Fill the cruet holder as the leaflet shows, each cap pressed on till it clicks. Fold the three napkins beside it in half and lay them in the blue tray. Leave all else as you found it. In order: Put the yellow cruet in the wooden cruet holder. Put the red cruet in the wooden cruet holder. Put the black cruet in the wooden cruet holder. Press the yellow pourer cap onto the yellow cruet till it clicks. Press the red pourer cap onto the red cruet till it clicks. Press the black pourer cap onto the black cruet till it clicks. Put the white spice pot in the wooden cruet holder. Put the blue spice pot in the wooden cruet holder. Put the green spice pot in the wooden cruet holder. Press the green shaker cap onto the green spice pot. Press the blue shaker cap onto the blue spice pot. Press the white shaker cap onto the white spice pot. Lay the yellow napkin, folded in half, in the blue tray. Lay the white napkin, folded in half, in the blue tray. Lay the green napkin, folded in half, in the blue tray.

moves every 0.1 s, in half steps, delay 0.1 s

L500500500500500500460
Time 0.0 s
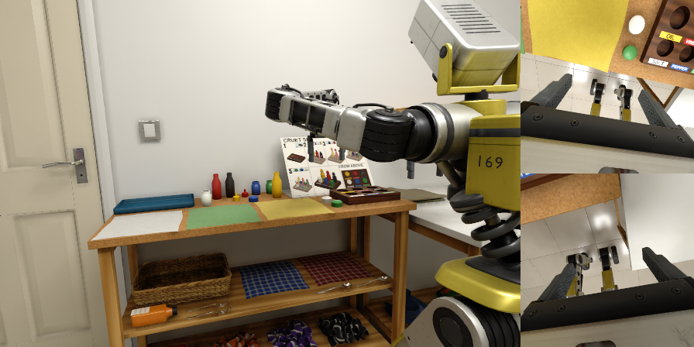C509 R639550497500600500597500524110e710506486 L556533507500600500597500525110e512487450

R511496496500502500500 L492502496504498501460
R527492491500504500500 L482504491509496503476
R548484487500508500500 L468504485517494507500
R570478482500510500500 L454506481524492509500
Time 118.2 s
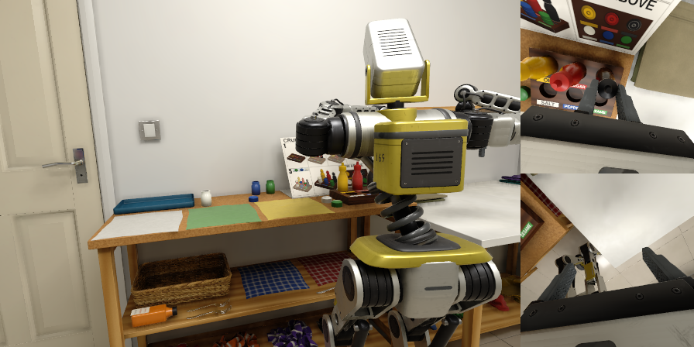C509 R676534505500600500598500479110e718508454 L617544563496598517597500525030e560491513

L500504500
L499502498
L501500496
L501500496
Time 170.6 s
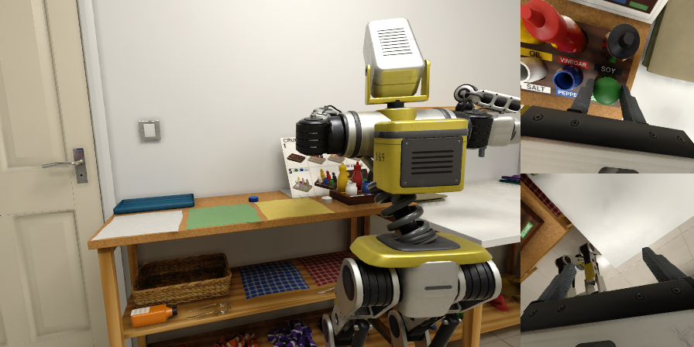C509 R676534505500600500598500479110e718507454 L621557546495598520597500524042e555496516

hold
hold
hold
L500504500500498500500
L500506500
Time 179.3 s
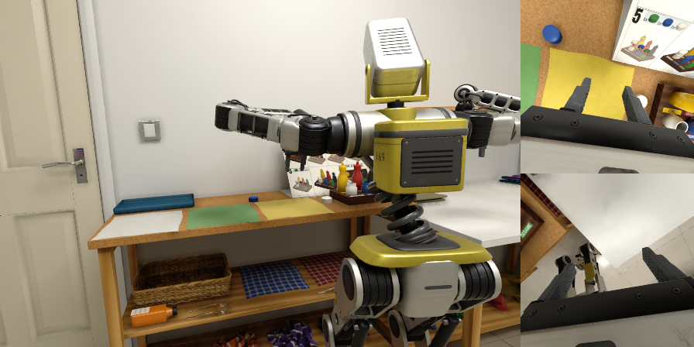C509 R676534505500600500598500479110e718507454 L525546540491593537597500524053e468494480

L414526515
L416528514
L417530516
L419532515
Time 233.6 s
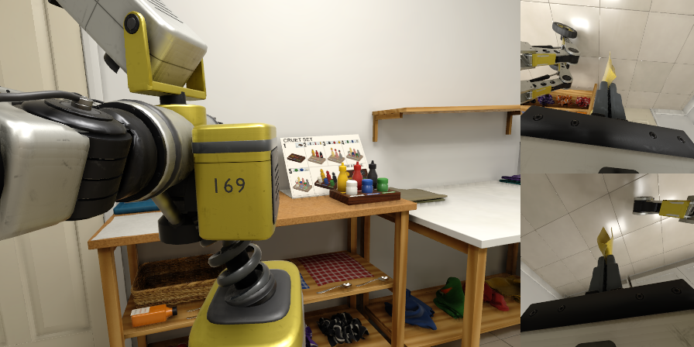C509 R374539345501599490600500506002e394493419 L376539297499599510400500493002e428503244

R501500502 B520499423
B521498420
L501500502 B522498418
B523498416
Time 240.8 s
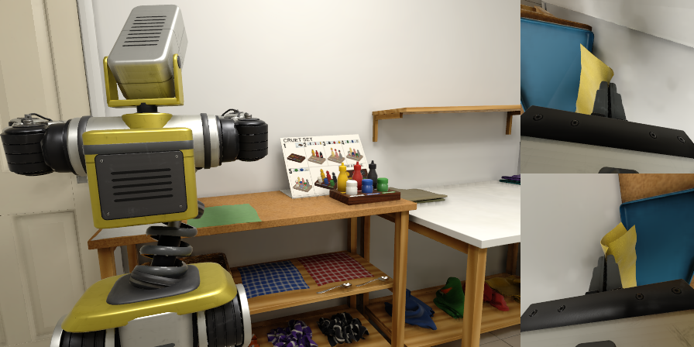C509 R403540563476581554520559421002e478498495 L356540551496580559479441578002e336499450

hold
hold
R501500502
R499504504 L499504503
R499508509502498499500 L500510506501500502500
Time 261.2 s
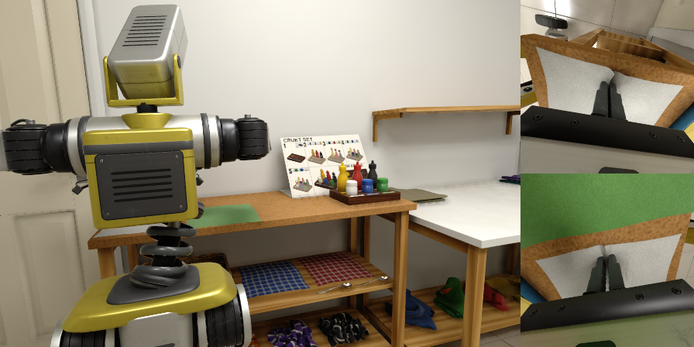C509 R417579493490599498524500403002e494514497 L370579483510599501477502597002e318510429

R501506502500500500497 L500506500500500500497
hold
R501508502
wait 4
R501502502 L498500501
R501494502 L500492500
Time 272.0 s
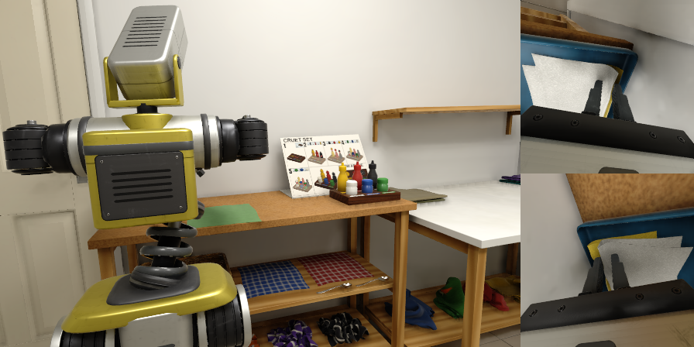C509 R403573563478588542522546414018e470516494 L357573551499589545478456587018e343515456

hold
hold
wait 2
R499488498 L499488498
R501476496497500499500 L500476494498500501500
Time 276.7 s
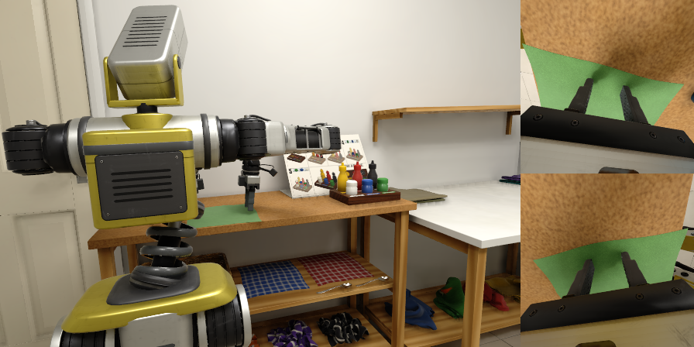C509 R483576510490599498524500403046e547513470 L436576500510600501476502597046e367511466

hold
hold
R499502498 L500502500
R499504496 L500504500
R501508496 L500504500
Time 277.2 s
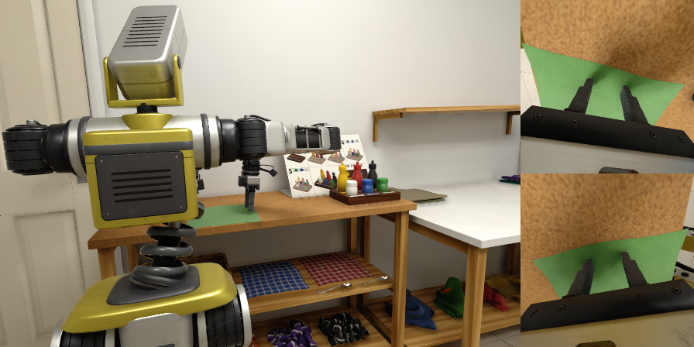C509 R483577510490599498524500403046e547513470 L436577500510599501476502597046e367512466

R501508496
R499506498 L500502500
R500506500 L500504500
R500508500 L500504500
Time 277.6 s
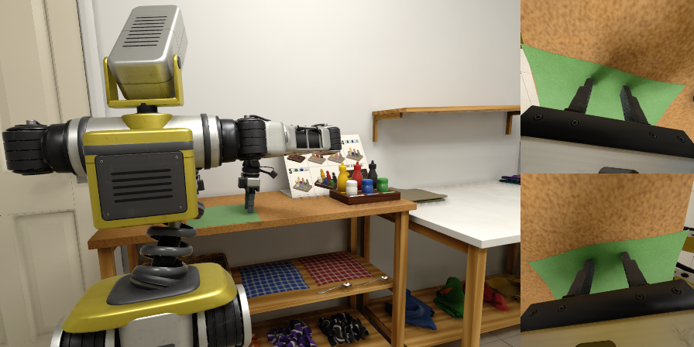C509 R483578510490599498524500403046e547513470 L436577500510599501476502597046e367512466

R500508500
R498506501 L500502500
R498508501 L500504500
hold
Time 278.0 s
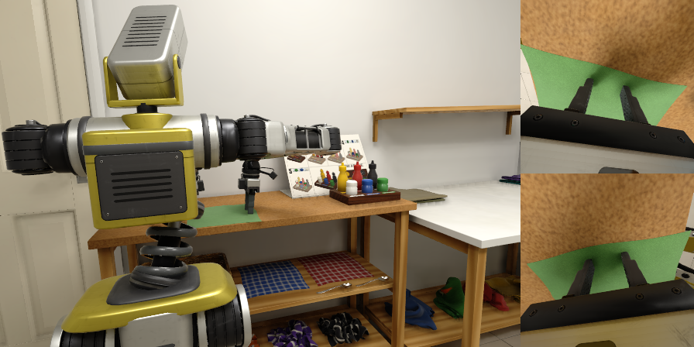C509 R483579510490600498524500403046e547514470 L436578500510599501476502597046e367512466

R500506500 L501504502
L501504502
L500504500
L500504500
hold
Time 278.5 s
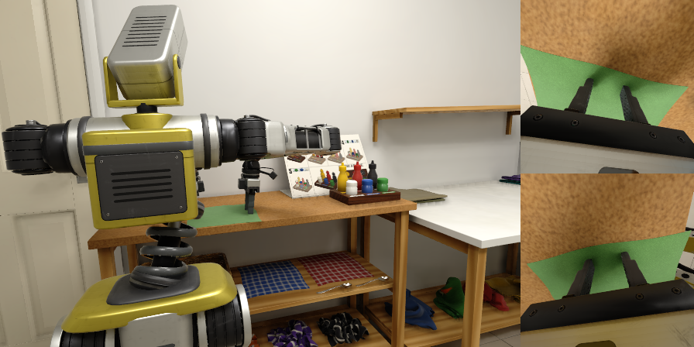C509 R483579510490600498524500403046e547514470 L436579500510599501476501597046e367513466

hold
R498506501498500501497 L502504499500500500497
hold
R499506498500500500497 L501504497500502500497
R499506498500500500497 L501506497
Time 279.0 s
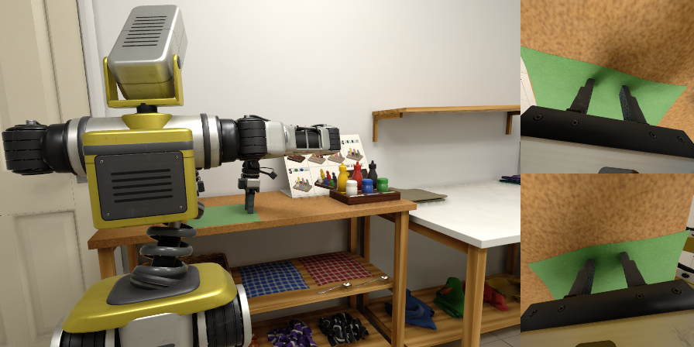C509 R483579510490600497523500403042e547514470 L436579500510600502476501597040e367513466

R499506498498500501497 L501506497497500499497
R499508498498500501497
L501508497497500499497
R499506498500500500497
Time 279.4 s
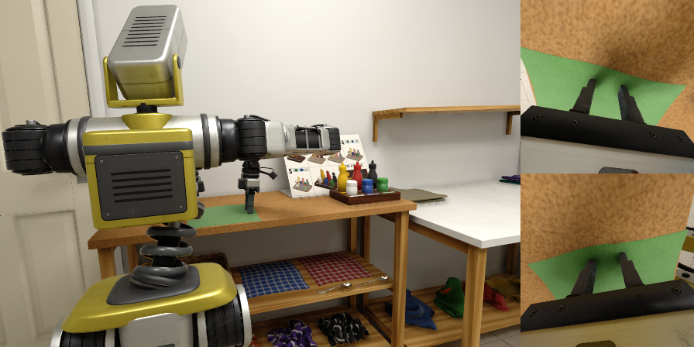C509 R483579510490600497523500403038e547514470 L436579500510599502477500597036e367513466

L501508497498500501497
R500508500498500501497
L501506496497500499497
R500508500500500500497
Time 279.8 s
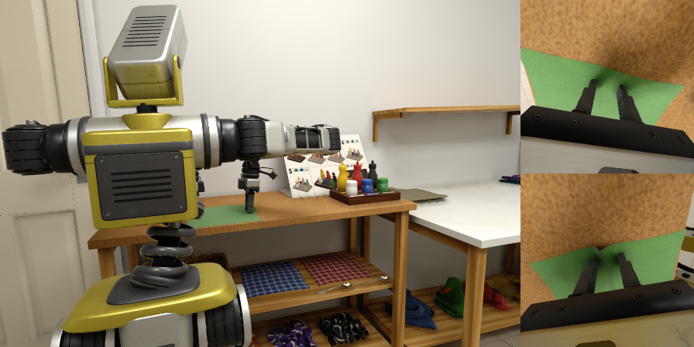C509 R483579510490600497523500403034e547514471 L436579500510600502476500597034e367513466

L501508497497500499497
R499508498500500500497
L501508497498500501497
R500508500498500501497
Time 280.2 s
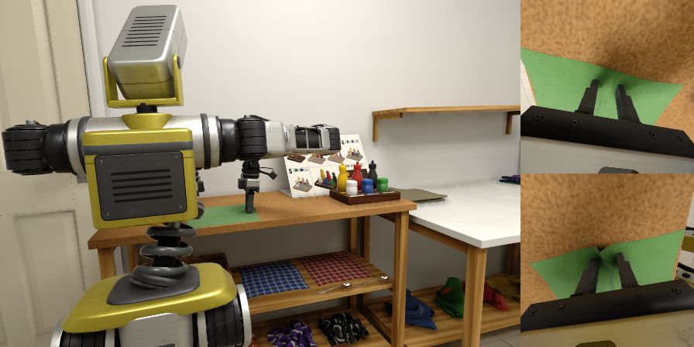C509 R483579510491600498523500403030e547514470 L436579500510599502476500597027e367513466

L501508496498502501497
R500506500501500502497
hold
R500508500 L501510497
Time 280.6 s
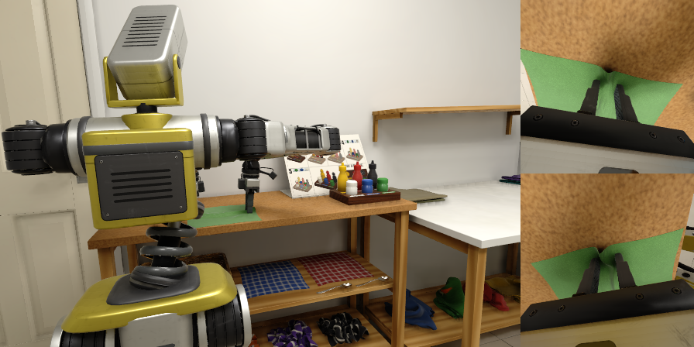C509 R483579510490599498523500403026e547514470 L436579500510599502477500597025e367513466

R500508500 L501510497497500499500
hold
L501508497
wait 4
L501510496500500500500
hold
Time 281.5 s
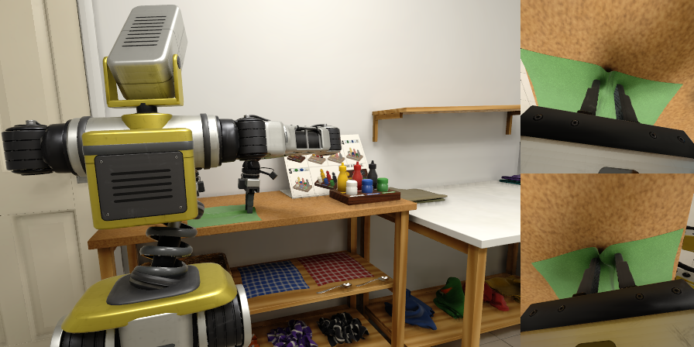C509 R483579510490599498523500403026e547514470 L436579500510599502477500597025e367513466

hold
L501508497498500501503
hold
hold
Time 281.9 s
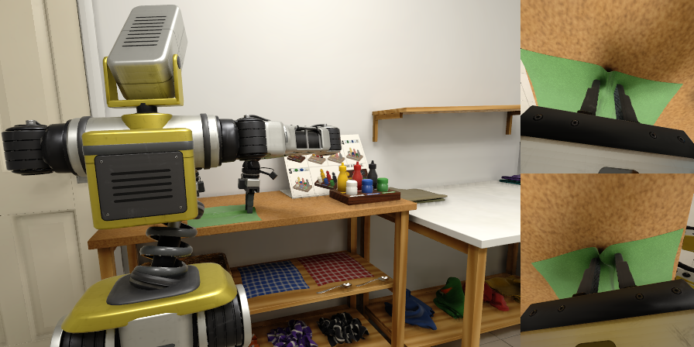C509 R483579510490599498523500403026e547514470 L436579500510599503477500597026e367512466

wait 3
R500508500498498501497 L501508497498500501497
hold
R500506500500500500497 L499508498499500498497
hold
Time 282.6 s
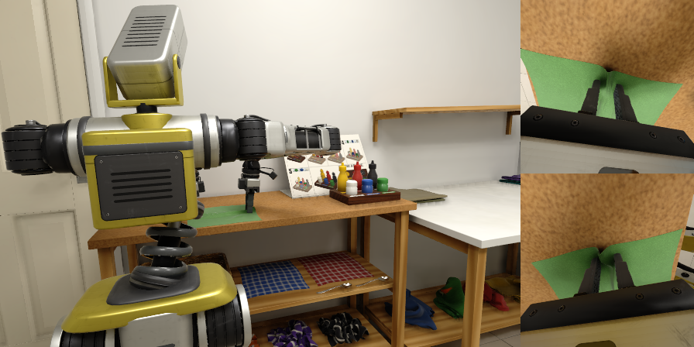C509 R483579510490599497524500403022e547514470 L436579500509600502477500597022e367512466

R500508500500500500497 L500508500500500500497
hold
R500508500500500500497 L500508500498500501497
hold
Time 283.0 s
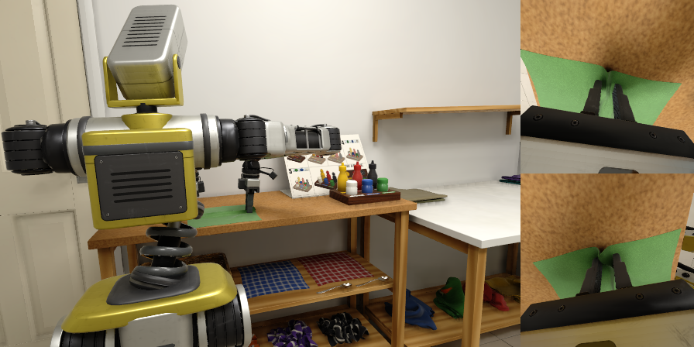C509 R483579509490599498523500403018e547514470 L436579500510599503477500597018e367513466

R500508500500500500497 L500506500500500500497
hold
R500508500498500501497 L500508500500500500497
hold
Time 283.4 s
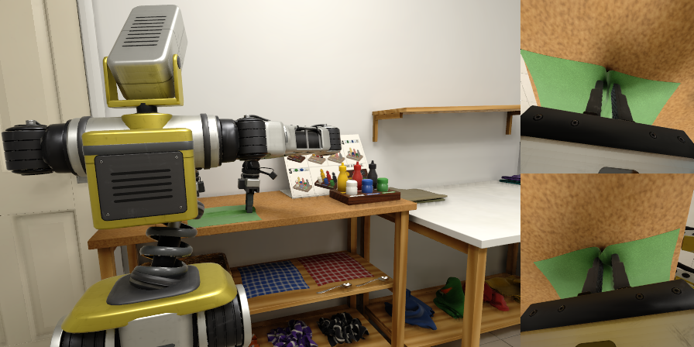C509 R483579509490600498523500403016e547514470 L436579500510599503477500597015e367512466

R501506502500500500497 L498508501498500501497
R500508500
R500508500500500500497 L498508501500500500497
hold
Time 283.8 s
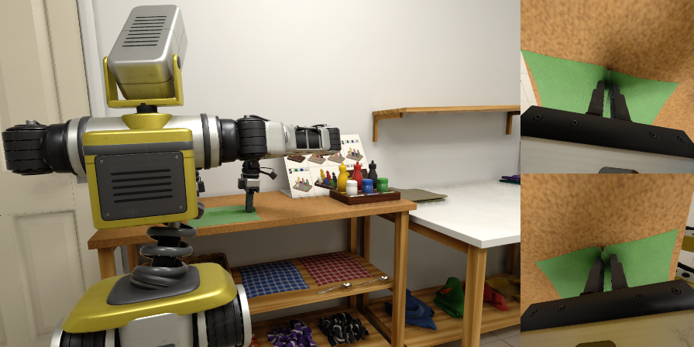C509 R483579509490599498523500403012e547514470 L436579500510600502477500597011e367512466

R500508500500500500497 L500508500498500501497
hold
R500508500498500501497
hold
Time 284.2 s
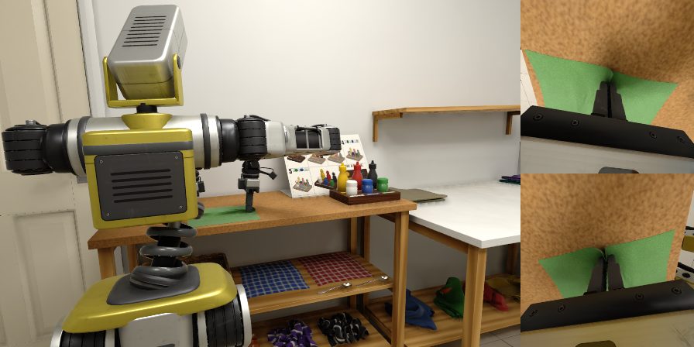C509 R483579509490599498523500403002e547514470 L436579500510600502477500597002e367513466

hold
L498508501
hold
R501508502500500500507
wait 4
R501508502500500500492 L498508501500500500497
hold
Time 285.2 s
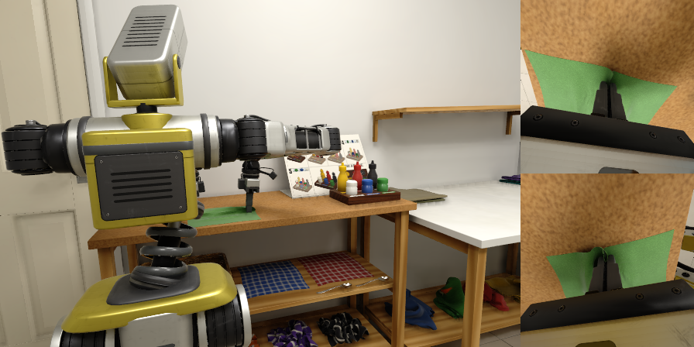C509 R483579509490599497523500403002e547514470 L436579500510600502477500597002e367513466

hold
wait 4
R501502502 L498502501
R501494502 L498494501
R502482499 L498482501
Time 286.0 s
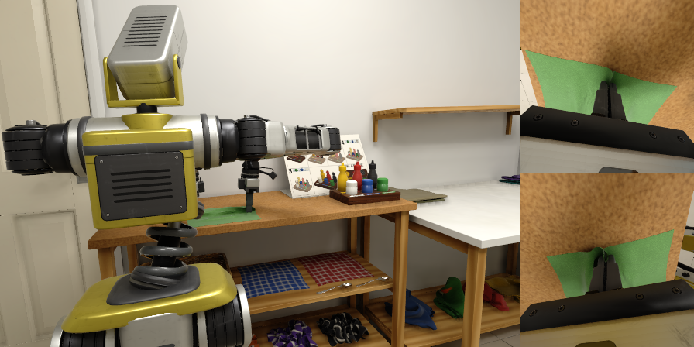C509 R483579510490599497523500403002e547514470 L436578500510599502477500597002e367512466

R502472499 L500472500
R500468500 L500470500
R501470502 L500472500
R500474500 L498474501
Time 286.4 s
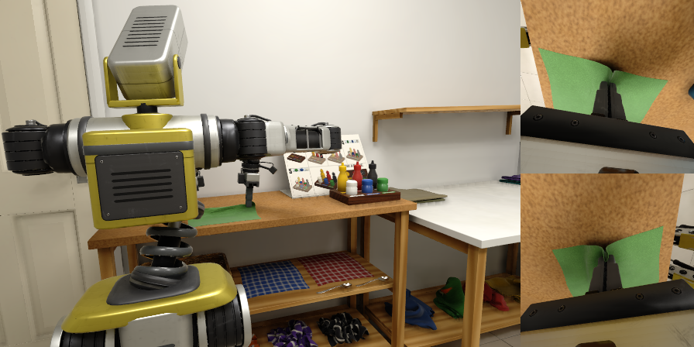C509 R483573510490599497523500403002e547512470 L436573500510599502477500597002e367510466

R500478500 L500478500
R502484499 L500484500
R502490499 L500490500
R500496500
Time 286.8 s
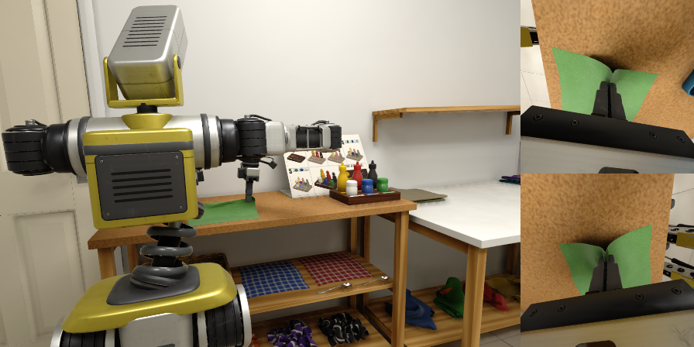C509 R483568509490599497523500403002e548511470 L436568500510599502477500597002e366507466

hold
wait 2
R500490500 L500490500
R500478500 L500478500
R500464500 L500464500
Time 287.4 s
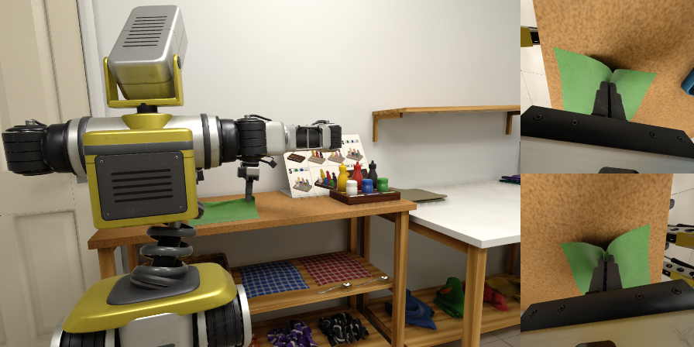C509 R483567510490599497523500403002e548511470 L436567500510599502477500597002e366506466

R500456500 L500456500
R502454499 L500452500
R500452500 L500452500
R500452500 L498452501
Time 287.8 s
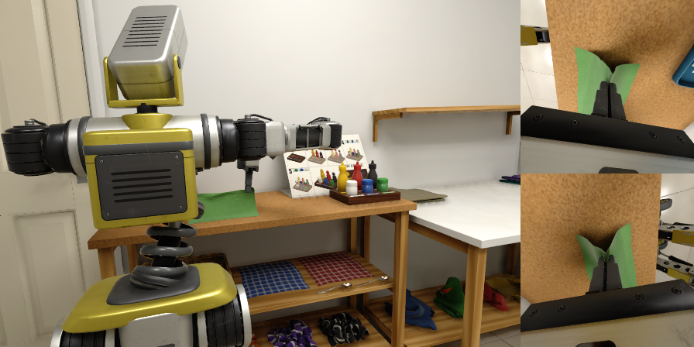C509 R483558509490599497523500403002e548508470 L436558500510599502477500597002e366501466

R498452501 L496454499
R489456499 L489454499
R481458500 L481458500
R470468499502498499500e479484521 L470468499501498502500
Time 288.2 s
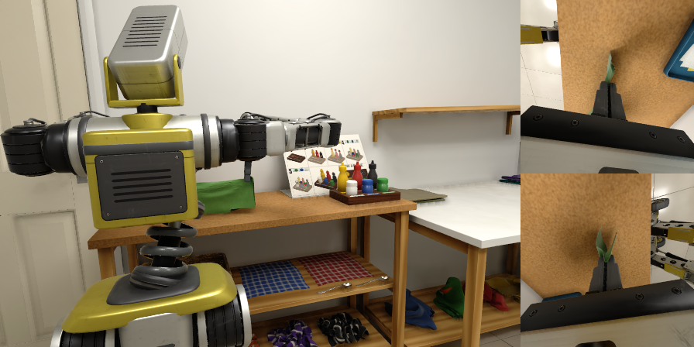C509 R481548509490599497523500403002e546506472 L434547500510599502477500597002e365496465

R460478500e476484524 L460480498503498501500
R454490500504498501500 L453490496504498501500
R452496501 L451496497
R451498499503498501500 L453498498503500501500
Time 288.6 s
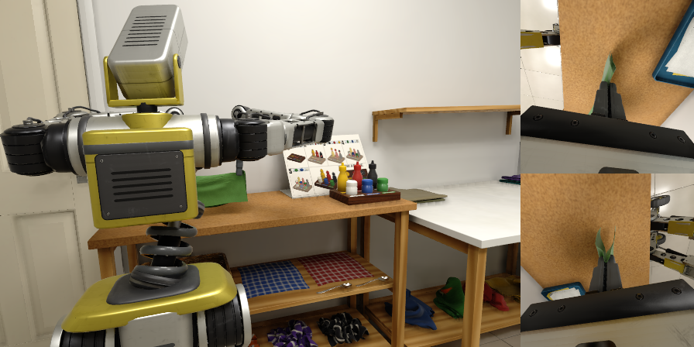C509 R473543509490599499524502403002e540503478 L426544499509599505476498597002e356495462

R451500499503500501500 L451498499503500501500
R452500501504500501500 L451500497503498501500
R452500501 L451500497503498501500
R452500501503498501500 L451500499
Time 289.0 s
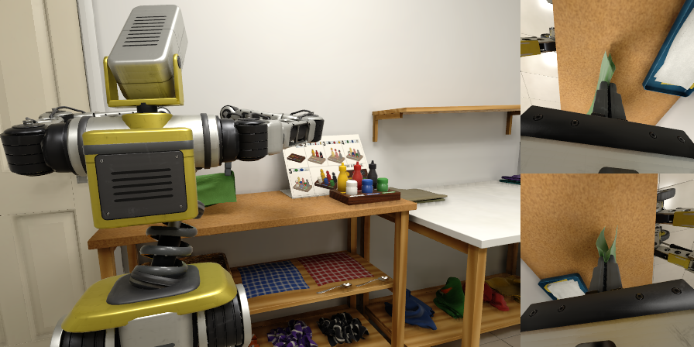C509 R462543509489599502524504403002e533503483 L415543498509599507475496597002e348495458

R451500499503498501500 L451498499503500501500
R451498499504498501500 L453498496
R453498498 L453498496503498501500
R454498500503500501500e464488518 L451500499503498501500
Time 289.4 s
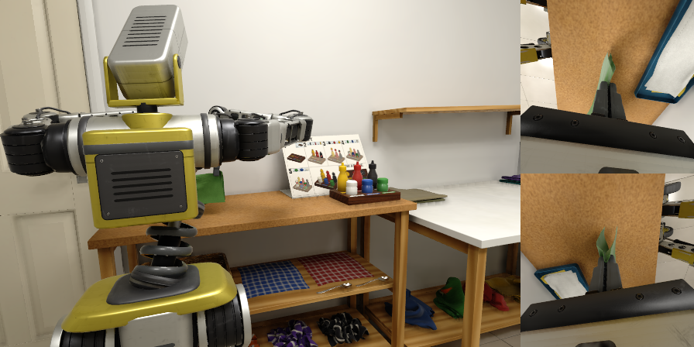C509 R452543509489599504526506404002e525502488 L405543498508599509475494597002e340495453

R452500501503500501500 L451500499503498501500
R452498501504500501500 L451498499503500501500
R451498499504498501500 L451498499504500501500
R451498499 L453500498
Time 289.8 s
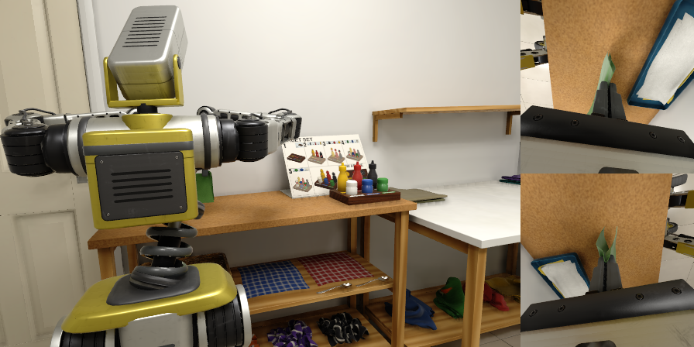C509 R441543509488599506526509404002e516500492 L395543498508599511474491596002e333497447

R452500501503498501500 L453500496503498501500
R453500503504500501500 L451498499503498501500
R453500503504500501500 L452498501504498501500e474496471
R451500505504498501500 L451500505505498503500
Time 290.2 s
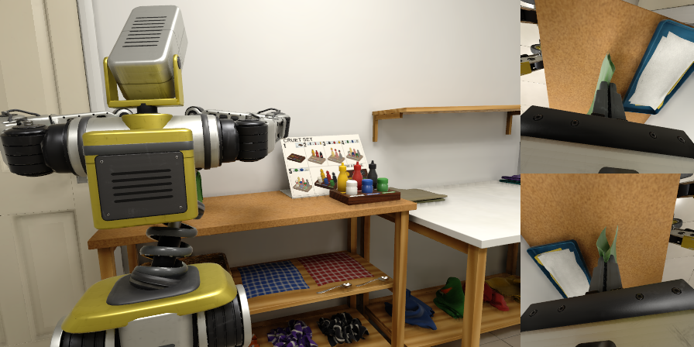C509 R431543509488599508527511404002e507499494 L384542497507599513473489596002e327497441

R453500511507498502500 L452502509505498503500
R457502518 L454504515505500503500
R459504524505500503500 L459504522504500501500
R465506530507500502500 L465506530505500503500
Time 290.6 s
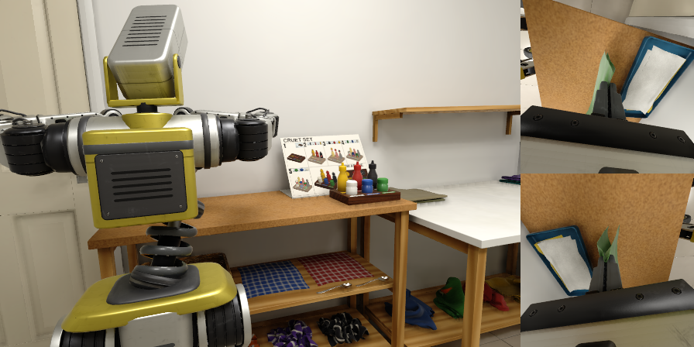C509 R422543511487599511527514405002e500499496 L376543499506598517473485595002e324498437

R471508534507500502500 L470508537507498502500
R480508536506500500500 L478508536507500502500
R485506532504500501500 L485506532
R491504526504500501500 L493504523504500501500
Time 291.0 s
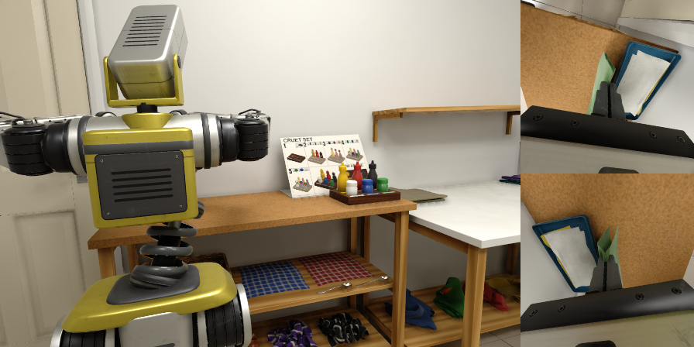C509 R415544518486598515527519406002e493500496 L369544507505598521473481594002e324499438

R497504516 L497502516
R498502507
L499500503
hold
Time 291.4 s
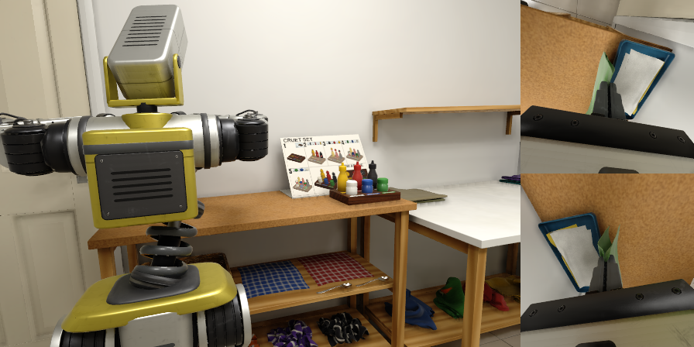C509 R414545521485598517527520406002e492500496 L368545509505597523473480594002e324500438

hold
hold
hold
hold
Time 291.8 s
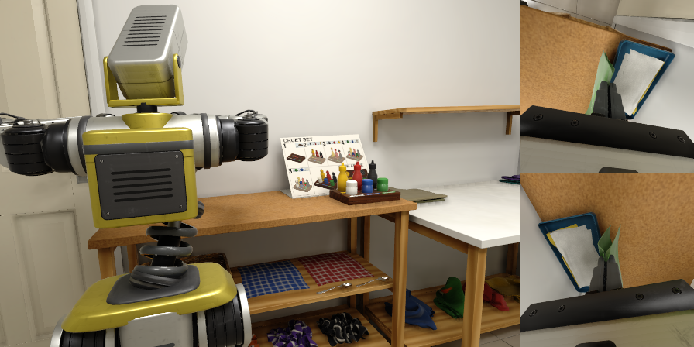C509 R414545521485598517527520406002e492500496 L368545509505597523473479594002e324500438

hold
hold
hold
hold
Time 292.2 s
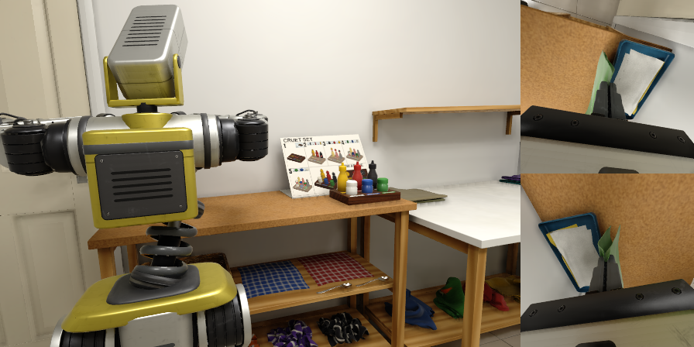C509 R414545521485598517527520406002e492500496 L368545509505597523473479594002e324500438

hold
hold
R499502509503500501500 L498502507503500501500
R497504518504500501500 L497504516
R495508525504500501500 L493508525504500501500
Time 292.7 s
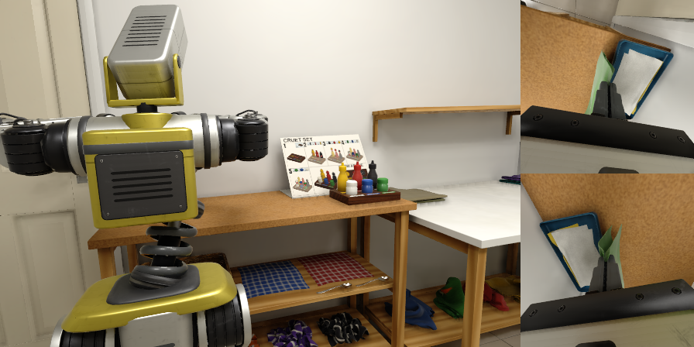C509 R414545523485597518527522406002e492500496 L367545511504597524473478594002e325500439

R493510532507500502500 L491510532507500502500
R492512534507500502500 L492512534507500502500
R492512534507500502500 L492514534507500502500
R491514532507500502500 L491516532507500502500
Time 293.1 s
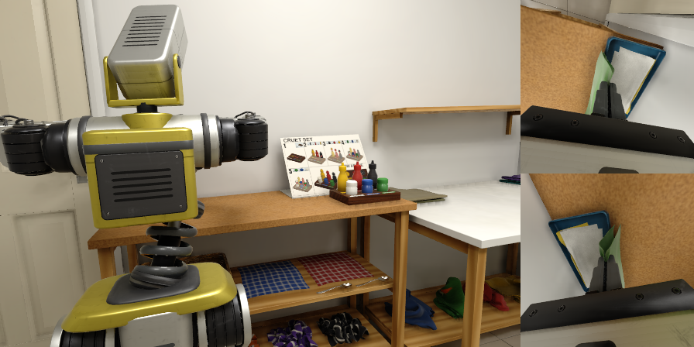C509 R412547529484596522527525407002e491501497 L366547517503596527473474593002e326501441

R491516532509500501500 L491516532509500503500
R493518532509500501500 L491516532509500503500
R493518532509500501500 L491518530509500501500
R491520532507500502500 L491520530507500502500
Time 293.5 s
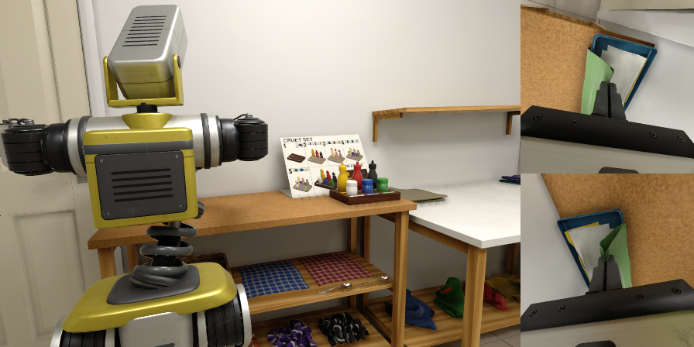C509 R411551536482595527527531409002e488503497 L364551524502594533474468591002e327503443

R493520532507500502500 L493520530507500502500
R493520532507500502500 L493520532507500502500
R493520530507500502500 L493520530507498502500
R493520530507500502500 L493520530
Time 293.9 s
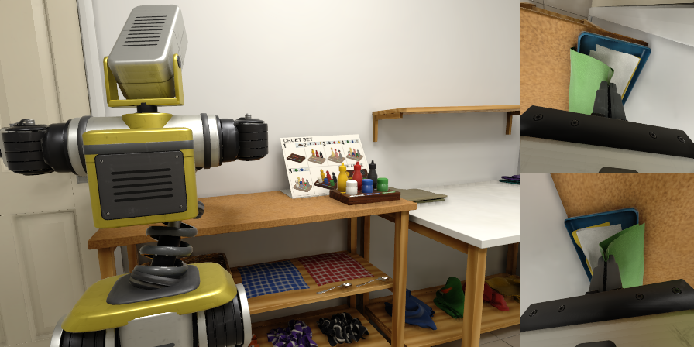C509 R409556543481593532526536411002e485506497 L362556531500592538474463589002e330506446

R493520530507500502500 L493520530504500501500
R493520530506500500500 L493520530507500502500
R492522528504500501500 L492520528507500502500
R493520525504500501500 L491520526504500501500
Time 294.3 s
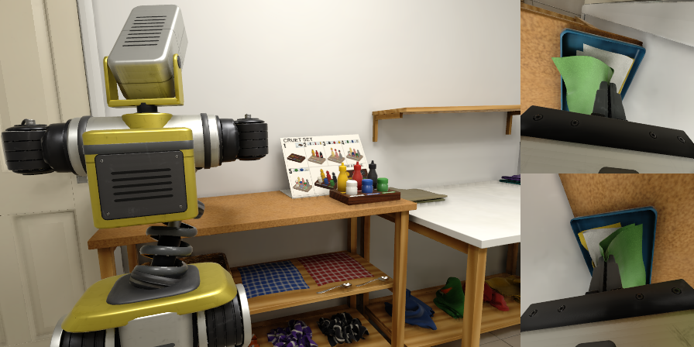C509 R407560550480591536526540412002e482509497 L361560538499591542474460588002e333509448

R497516522504500501500 L495516523504500501500
R497510516504500501500 L497510516
R497506511 L497506509503500501500
L497504505
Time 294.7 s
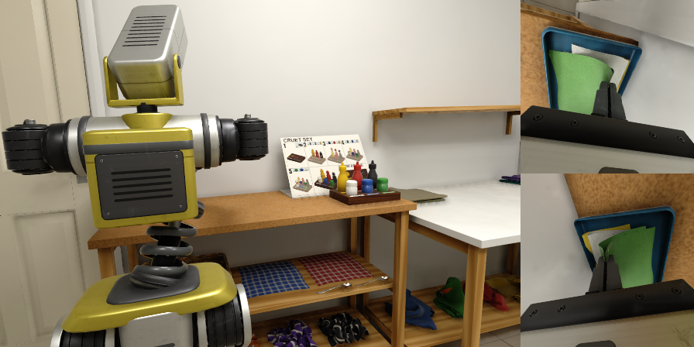C509 R406563553480590538526542413002e480511496 L360563541499590544474458587002e334510450

hold
hold
hold
R499504504 L499504503
R499508509 L498508507
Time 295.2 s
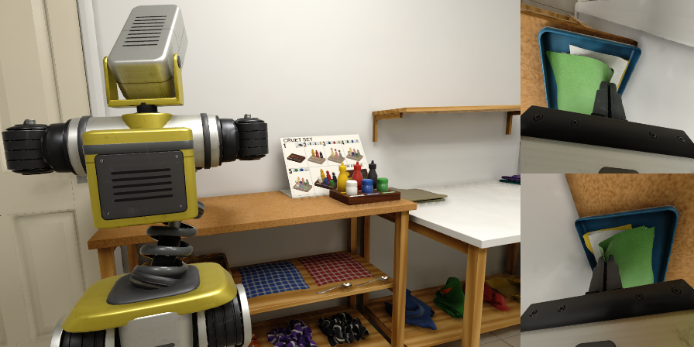C509 R406563554480590538526542413002e479511496 L360563542499590544474457587002e335511450

R496514514503500501500 L496514514
R497518516 L495518518503500501500
R497520518 L495520518
R495520518 L495520516503500501500
